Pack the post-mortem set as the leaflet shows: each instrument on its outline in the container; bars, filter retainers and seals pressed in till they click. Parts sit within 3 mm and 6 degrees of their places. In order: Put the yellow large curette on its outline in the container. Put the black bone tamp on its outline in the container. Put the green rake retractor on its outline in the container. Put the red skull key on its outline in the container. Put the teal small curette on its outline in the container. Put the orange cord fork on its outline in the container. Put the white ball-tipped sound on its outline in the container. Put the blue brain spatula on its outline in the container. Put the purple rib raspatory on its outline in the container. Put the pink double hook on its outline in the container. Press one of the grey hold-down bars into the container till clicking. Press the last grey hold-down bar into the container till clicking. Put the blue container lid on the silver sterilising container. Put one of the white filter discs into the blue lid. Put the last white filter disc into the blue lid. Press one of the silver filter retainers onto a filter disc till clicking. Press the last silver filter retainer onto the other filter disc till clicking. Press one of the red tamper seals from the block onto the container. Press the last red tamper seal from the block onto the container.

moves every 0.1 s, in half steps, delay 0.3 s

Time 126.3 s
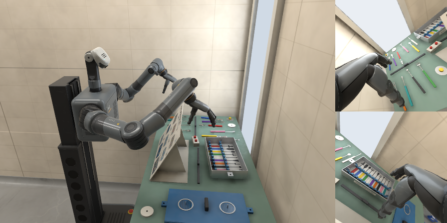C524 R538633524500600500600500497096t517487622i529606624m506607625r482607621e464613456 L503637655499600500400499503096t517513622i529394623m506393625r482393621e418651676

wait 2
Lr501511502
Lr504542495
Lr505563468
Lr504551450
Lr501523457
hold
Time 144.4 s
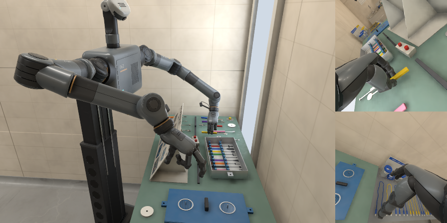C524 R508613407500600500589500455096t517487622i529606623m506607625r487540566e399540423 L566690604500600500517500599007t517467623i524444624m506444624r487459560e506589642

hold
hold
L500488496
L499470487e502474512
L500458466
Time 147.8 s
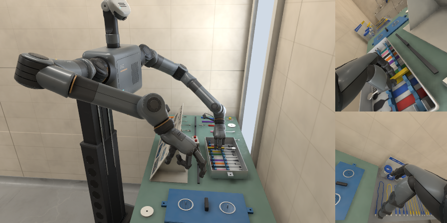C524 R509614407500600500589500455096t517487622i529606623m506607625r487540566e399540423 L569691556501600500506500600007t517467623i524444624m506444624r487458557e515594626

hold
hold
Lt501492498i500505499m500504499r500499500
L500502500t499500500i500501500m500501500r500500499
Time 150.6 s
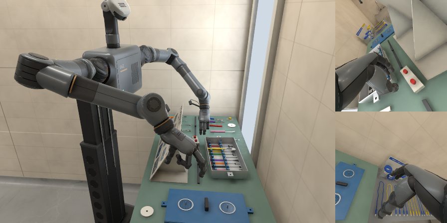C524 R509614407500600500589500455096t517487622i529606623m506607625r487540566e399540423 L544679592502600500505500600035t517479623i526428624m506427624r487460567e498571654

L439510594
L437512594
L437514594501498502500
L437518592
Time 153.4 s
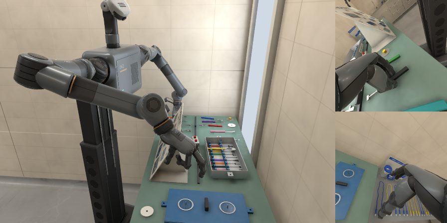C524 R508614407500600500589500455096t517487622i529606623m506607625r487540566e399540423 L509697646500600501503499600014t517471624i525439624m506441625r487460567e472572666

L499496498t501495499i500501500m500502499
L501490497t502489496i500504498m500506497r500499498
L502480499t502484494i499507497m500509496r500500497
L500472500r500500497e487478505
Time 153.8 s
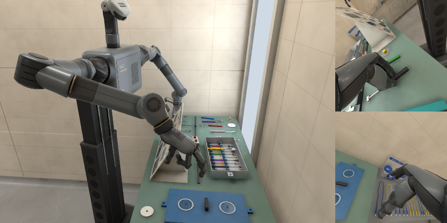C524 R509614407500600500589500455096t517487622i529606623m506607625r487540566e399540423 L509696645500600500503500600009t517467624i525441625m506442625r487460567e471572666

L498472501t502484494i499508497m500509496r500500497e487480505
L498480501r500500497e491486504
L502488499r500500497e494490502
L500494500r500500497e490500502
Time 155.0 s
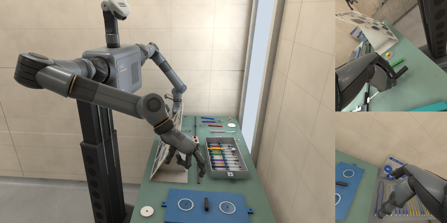C524 R509613407500600500589500455096t517487622i529606623m506607625r487540566e400540423 L510687645501600500503500600007t517466623i524442624m506444624r487458557e468565667

L538444413500502500500e552440478
L544454402
L547466399500504500500
L545478399
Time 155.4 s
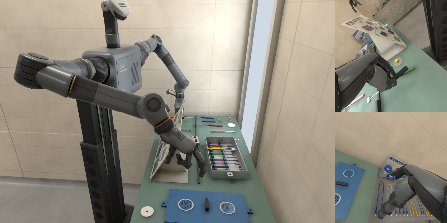C524 R508614407500600500589500455096t517487622i529606623m506607625r487540566e399540423 L515676632501600501503499600007t517466623i524442624m506444624r487458557e477551664

L545484399498504501500
L545490399497504499500
L547494397497504499500
L550498394499504498500
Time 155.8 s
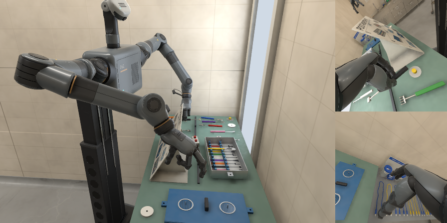C524 R508613407500600500589500455096t517487622i529606623m506607625r487540566e399540423 L527670607500600501507499600007t517466623i524442624m506444624r487458557e481554663

L551498391499504498500
L553498390499504498500
L551498391500504500500
L549498392500504500500
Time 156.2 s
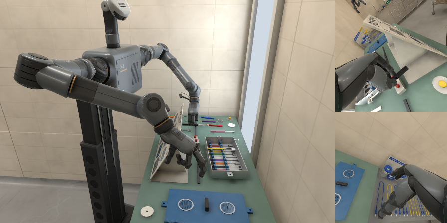C524 R509613407500600500589500455096t517487622i529606623m506607625r487540566e399540423 L536670587500600500509500600007t517466623i524442624m506444624r487458557e487572660

L550498394499504498500
L549500392
L549502392499502498500
L549502392499504498500
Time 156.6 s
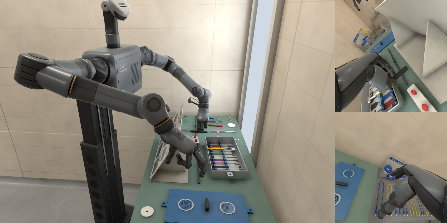C524 R509613407500600500589500455096t517487622i529606623m506607625r487540566e399540423 L548670560500600501513499599007t517466623i524442624m506444624r487458557e498590648

L550508394499504498500
L548516396
L544524406499502498500
L538530419
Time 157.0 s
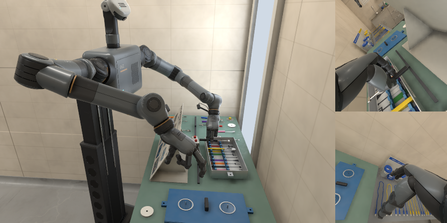C524 R509613407500600500589500455096t517487622i529606623m506607625r487540566e399540423 L558671539500600501515499599007t517466623i524442624m506444624r487458557e510600629

L527534443
L518534463
L509528484
L504518494
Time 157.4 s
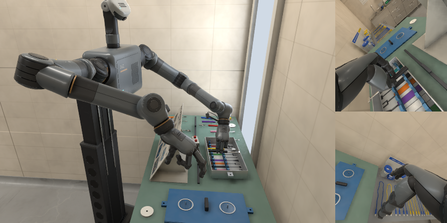C524 R509614407500600500589500455096t517487622i529606623m506607625r487540566e399540423 L566678521500600501516499599007t517466623i524442624m506444624r487458557e516604608

hold
L500504500
hold
hold
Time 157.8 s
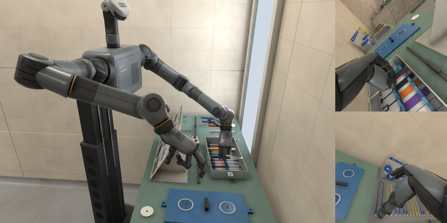C524 R509614407500600500589500455096t517487622i529606623m506607625r487540566e399540423 L567681519501600500516499599007t517466623i524442624m506444624r487458557e516605603

hold
L500504500501498497500
L500512500500496496500
L500526500e498504494
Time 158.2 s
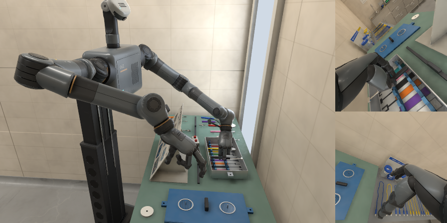C524 R509614407500600500589500455096t517487622i529606623m506607625r487540566e399540423 L567682519501600501516499599007t517466623i524442624m506444624r487458557e516606603

L500538500e498506484
L500536500
L499528498
L500518500
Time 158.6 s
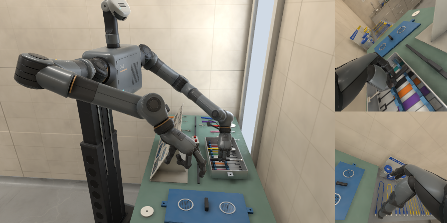C524 R509614407500600500589500455096t517487622i529606623m506607625r487540566e399540423 L567688519503600501514499599007t517466623i524442624m506444624r487458557e515607602

L500510500
hold
L500502500
hold
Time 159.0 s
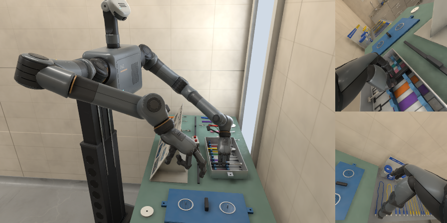C524 R509614407500600500589500455096t517487622i529606623m506607625r487540566e399540423 L567692519503600501514499599007t517466623i524442624m506444624r487458557e514608599

hold
hold
Lt501492498i500504499m500505498
L501502502t500499500i500501500m500501500
Lt500501500i500499500m500499500
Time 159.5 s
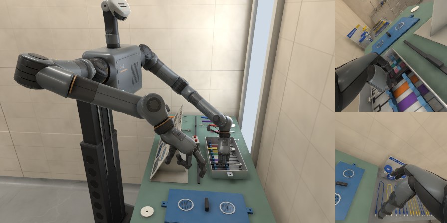C524 R509614407500600500589500455096t517487622i529606623m506607625r487540566e399540423 L567692519503600501514499599007t517466623i524442624m506444624r487458557e514608599

Lt500501500i500498500m500498500
L498500501t500501500i500497500m500497500
L498494501t500502500i500497500m500497500
L500480500t500504500i500497500m500496500
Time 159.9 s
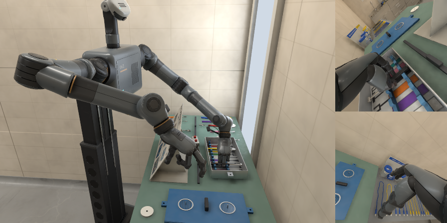C524 R508614407500600500589500455096t517487622i529606623m506607625r487540566e399540423 L567692519503600501514499599010t517469624i525441624m506442625r487458557e514608598

L500466500t500502500i500497500m500495500r500501504
L500454500r500502506
L500448500i500498500r500502506
L500454500m500499500r500501505
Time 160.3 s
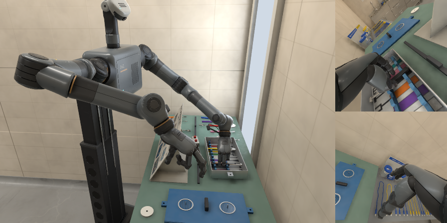C524 R509614407500600500589500455096t517487622i529606623m506607625r487540566e399540423 L567689519503600501514499599017t516472624i525437624m506438625r487458558e515607601

L500466500r500500504
L498482501
hold
hold
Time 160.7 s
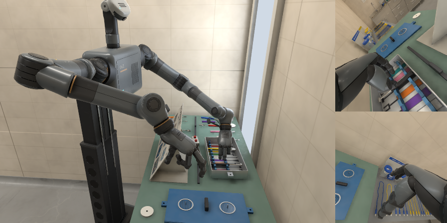C524 R509614407500600500589500455096t517487622i529606623m506607625r487540566e399540423 L567679519503600501514499599019t517471624i525435624m506435625r487460565e516605606

hold
L500500523t500505500i500495500m500495500
L498500552t500508500i501492500m500492500
L494500581
L490502602e481484580
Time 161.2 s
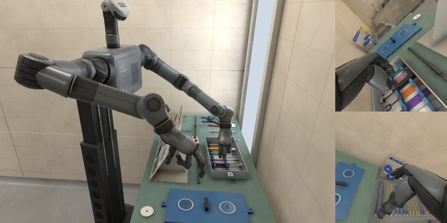C524 R509614407500600500589500455096t517487622i529606623m506607625r487540566e399540423 L567678521503600501514499599021t517472624i525434624m506434625r487460566e516604607

L484502615501502502500
L480502621501504502500
L472504619
L467504617501504502500
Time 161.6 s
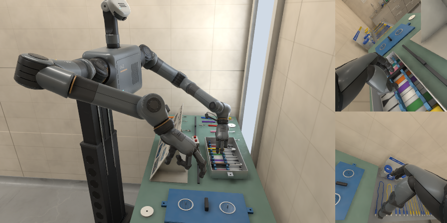C524 R509614407500600500589500455096t517487622i529606623m506607625r487540566e399540423 L566678538503600501514499599035t516479624i526427624m506428625r487460566e511602624

L461506617
L455506613501504502500
L447506610
L441508610501504502500
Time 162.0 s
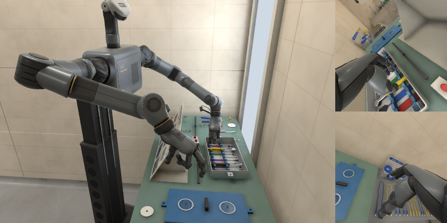C524 R509614407500600500589500455096t517487622i529606623m506607625r487540566e399540423 L559679564502600501517499598035t516479624i526427624m506427625r487460566e501596642

L435510606e451448553
L431510601499504503500e453446546
L427512594e455446539
L421514592501502502500
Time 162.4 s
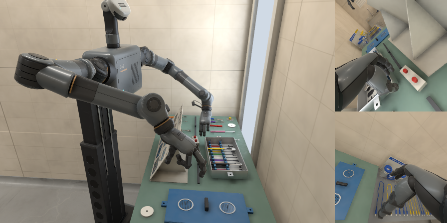C524 R509613407500600500589500455096t517487622i529606623m506607625r487540566e399540423 L545681591502600501520499598035t516479624i526427624m506427625r487460566e490585655

L416516588501502502500
L413518582501504502500
L416520572
L425522562e476470511
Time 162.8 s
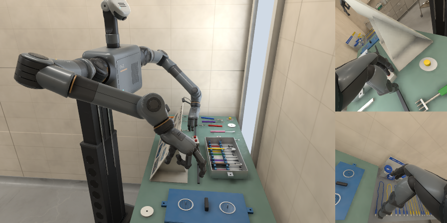C524 R509614407500600500589500455096t517487622i529606623m506607625r487540566e399540423 L531683609501600500522499598035t516479624i526427624m506427625r487460566e480574663

L441524548e481484507
L456522531
L473518519
L486516509
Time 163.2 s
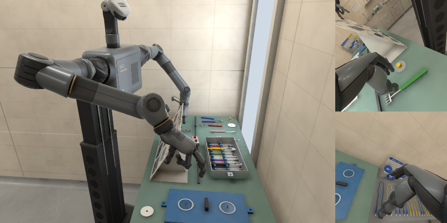C524 R508614407500600500589500455096t517487622i529606623m506607625r487540566e399541423 L513688624501600500523500597035t516479624i526427624m506427625r487460566e474568665

L493510505
hold
hold
hold
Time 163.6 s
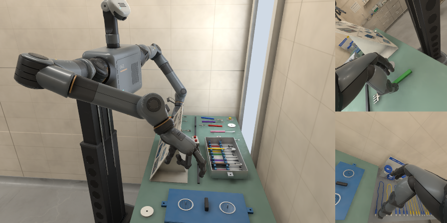C524 R509614407500600500589500455096t517487622i529606623m506607625r487540566e399540423 L508692628501600500523500597035t516479624i526427624m506427625r487460566e472569666

L498516501t500499500i500501500m500501500
L496530501500502500500
L497528499
L500520500
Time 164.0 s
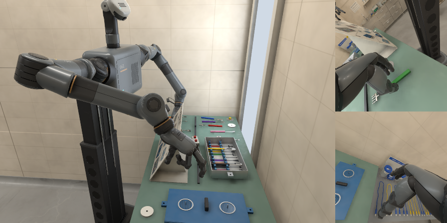C524 R509614407500600500589500455096t517487622i529606623m506607625r487540566e399540423 L507694628500600500524500597034t516479624i526428624m506428625r487460566e472571666

L500514500
L500512500
L498514501
L498516501
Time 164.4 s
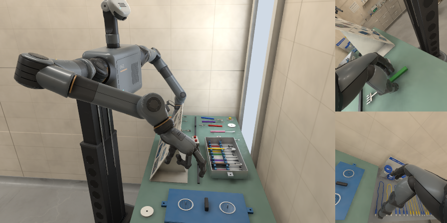C524 R508613407500600500589500455096t517487622i529606623m506607625r487540566e399540423 L508697628501600501524499597033t517478624i526428624m506429625r487460566e471575665

Lt500499500
hold
Lt500498500
Li500499501
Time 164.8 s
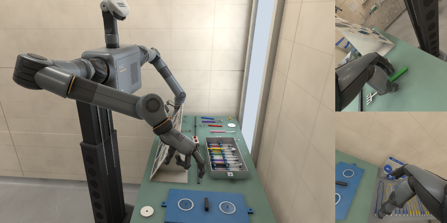C524 R508614407500600500589500455096t517487622i529606623m506607625r487540566e400540423 L507697628501600501524499597033t517479624i526429624m506429624r487460566e471575665

L499514503t500497500i500501501m500502500
L499510503t500495500i500503500m500504500
L499504503i500504500m500505500
Lt500494500i500505500m500505500
Lt500494500i500505500m500505500
Lt500494500i500505500m500505500
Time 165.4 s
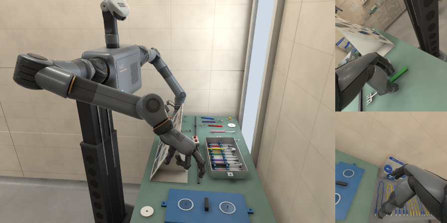C524 R508614407500600500589500455096t517487622i529606623m506607625r487540566e399540423 L507697628500600501524499597031t517478624i526430625m506432624r487460566e471575665

Lt500493500i500505500m500505500
Lt501492499i500505500m500505500
Lt501492499i500505500m500505500
Lt501492499i500505500m500503500
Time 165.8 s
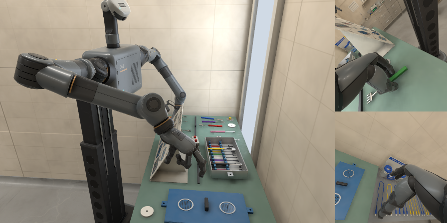C524 R508613407500600500589500455096t517487622i529606623m506607625r487540566e399540423 L507697628501600501524499597020t516475624i525437625m506439625r487460566e471575665

L499504498
L499502498t500493500
Lt500496499i500502499m500502499
L499496498t501489497i500506498m500505498r500500498
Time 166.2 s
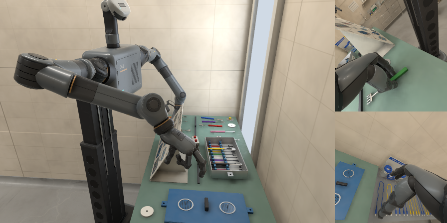C524 R508613407500600500589500455096t517487622i529606623m506607625r487540566e399540423 L508697628501600501524499597010t517470624i524442625m506443625r487460566e471575665

L499490498t502483494i499509496m500508496r500500497
L500480500t502482494i499510497m500509496
L498472501t502482494i499511497m500509496r500500497
L498474501r500500497
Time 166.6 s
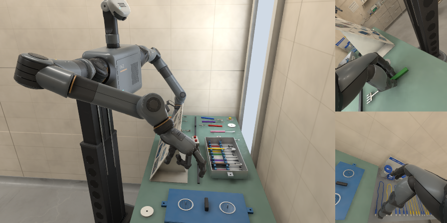C524 R509614407500600500589500455096t517487622i529606623m506607625r487540566e399540423 L507696628500600500524499597007t517467624i524443625m506444624r487460565e471574665

L500480500i499510496
L500488500t502483494r500500497
L500494500t502484495m500508497
Li499508497m500507497r500499497
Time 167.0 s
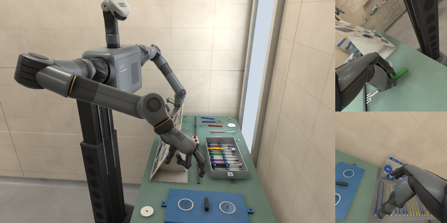C524 R508613407500600500589500455096t517487622i529606623m506607625r487540566e399540423 L507691628501600500524499597007t516467624i524444625m506444624r487460561e471569666

hold
hold
L510482488t502485495r500499499
L521466471e524472495
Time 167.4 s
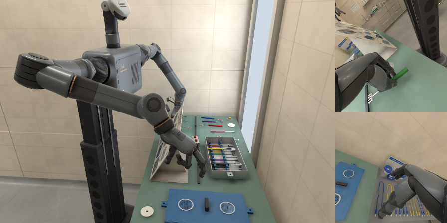C524 R509613407500600500589500455096t517487622i529606623m506607625r487540566e399540423 L507690628501600500524500597007t516468624i524444625m506444625r487459558e471568666

L538462447500498500500r500499499
L555466426500496500500
L566470413499494498500
L570476407499494498500
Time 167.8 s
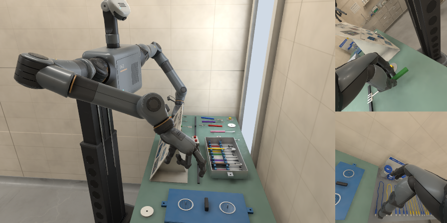C524 R508613407500600500589500455096t517487622i529606623m506607625r487540566e399540423 L512684622501600500524499597007t516468624i524444625m506444625r487458557e475564665

L571482405499494498500
L573486404499494498500
L575490403497492499500
L575492403497492499500
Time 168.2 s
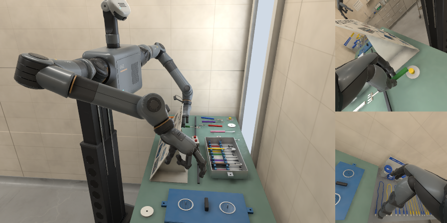C524 R509614407500600500589500455096t517487622i529606623m506607625r487540566e399540423 L525680605501600501520499598007t516468624i524444625m506444625r486458556e481571663

L574496401499492498500e551560455
L574498401499492498500
L573500404499494498500
L571502405499494498500
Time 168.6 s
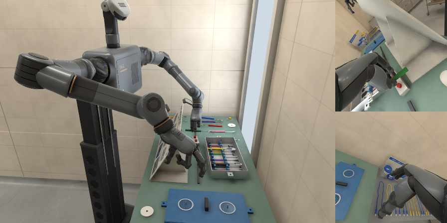C524 R509614407500600500589500455096t517487622i529606623m506607625r487540566e399540423 L543678581502600500514500599007t516468624i524444625m506444625r486458556e491585655

L565506411499494498500
L558508422
L547510437499498498500
L536510454
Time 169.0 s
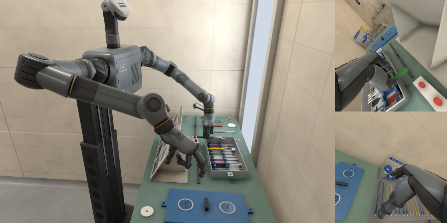C524 R509613407500600500589500455096t517487622i529606623m506607625r487540566e399540423 L557678562502600500510500600007t516468624i524444625m506444625r486458556e503597640

L522510473
L510508488
L505504496
hold
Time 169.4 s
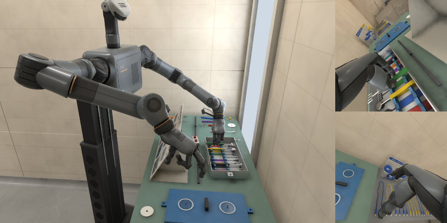C524 R509614407500600500589500455096t517487622i529606623m506607625r487540566e399540423 L567681549502600500508500600007t516468624i524444625m506444625r486458556e509602628

L500500500501500497500
hold
L500500500
hold
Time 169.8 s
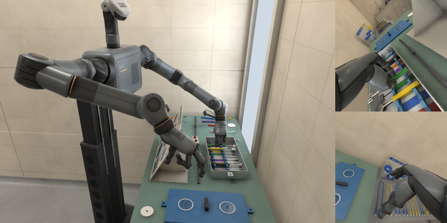C524 R509613407500600500589500455096t517487622i529606623m506607625r487540566e399540423 L568682549503600500508500600007t516468624i524444625m506444625r486458556e509602627

L500500500
L500504500
L498510501
L498524501
L500538500
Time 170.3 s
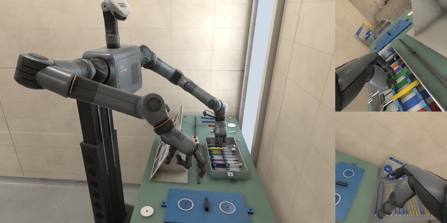C524 R509614407500600500589500455096t517487622i529606623m506607625r487540566e399540423 L568682549503600500508499600007t516468624i524444625m506444625r486458556e509602627

L500536500
L500526500
L500518500
L500512500
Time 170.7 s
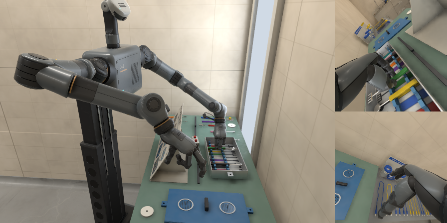C524 R509614407500600500589500455096t517487622i529606623m506607625r487540566e399540423 L568689549503600500508499600007t516468624i524444625m506444625r486458556e508605624

L500506500
Lt503484495m500508496
hold
hold
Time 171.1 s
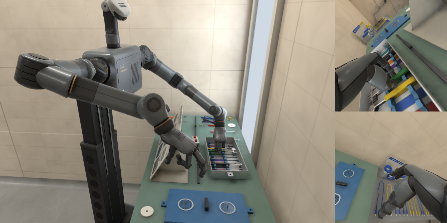C524 R509614407500600500589500455096t517487622i529606623m506607625r487540566e399540423 L568692549503600500508499600007t516468624i524444625m506444625r486458556e508606622

L500500500t501492498i500504498m500504498
L501502502t499500500i500501500m500500501
Lt500501500i500499500m500499500
L498502501t500501500i500498500m500498500
